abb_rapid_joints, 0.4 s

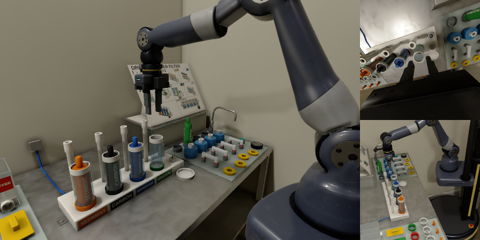R joints -27 38 61 0 81 10, 529 242 244, 0 0 -100, 29 -96 0, 34. Torso joints 453. Base. Camera -82 498 418, 82 -49 -31, -51 -86 1
MoveAbsJ [-27.1,37.8,61.3,0.3,81.1,9.9], vmax, fine, tool0;
g_MoveTo 33.6;
Set_torso [452.6];
Set_base [0.0,0.0,0.0];

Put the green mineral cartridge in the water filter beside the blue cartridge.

MoveAbsJ [-15.5,41.6,58.9,0.0,79.6,-1.7], vmax, fine, tool0;
